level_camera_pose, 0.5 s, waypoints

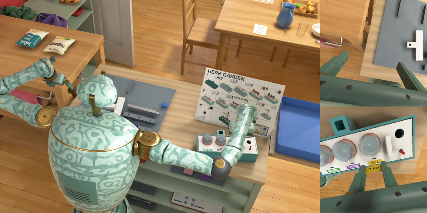R 397 1258 997, -2 100 1, 100 2 -5, 33. L -498 1163 1285, 14 90 41, 95 -1 -31, 110. Base. Camera 1391, 1 72 70, 100 -2 0
R599815499498600501600502495033 L375791571514590541595499469110 B500500500

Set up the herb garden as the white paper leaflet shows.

R600820499499600501600501494026
